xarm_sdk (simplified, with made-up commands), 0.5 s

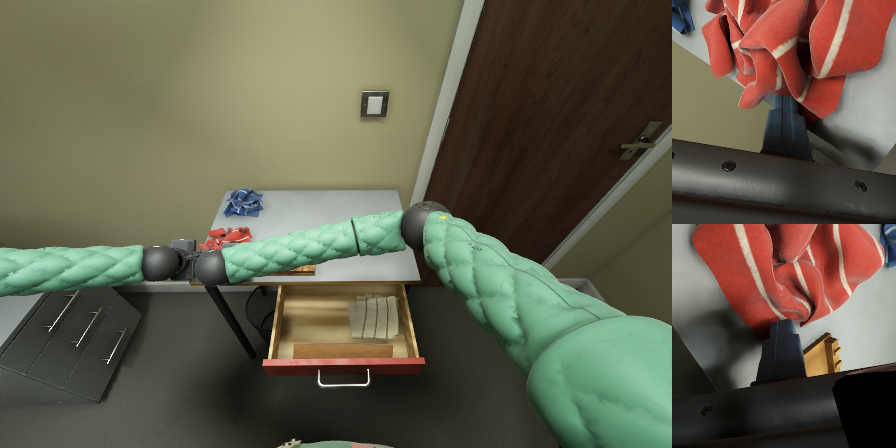R 654 290 816, 66 0 -75, 75 -1 66, 0. L 666 430 816, 65 0 -76, -76 0 -65, 0. Base. Head 0 46. Camera 140 6 1518, 69 0 -72, 0 -100 0
right.set_servo_cartesian([653.6, 290.0, 816.4, 139.0, -0.4, 89.8])
right.set_gripper_position(0)
left.set_servo_cartesian([666.3, 430.3, 816.4, -139.1, 0.0, -89.9])
left.set_gripper_position(0)
base.move(0.0, 0.0, 0.0)
head.move(0.0, 45.9)

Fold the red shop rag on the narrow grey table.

right.set_servo_cartesian([624.7, 290.7, 805.4, 139.8, -0.2, 89.8])
left.set_servo_cartesian([632.9, 430.6, 802.8, -139.9, -0.1, -89.9])
base.move(-0.1, 0.0, 0.0)
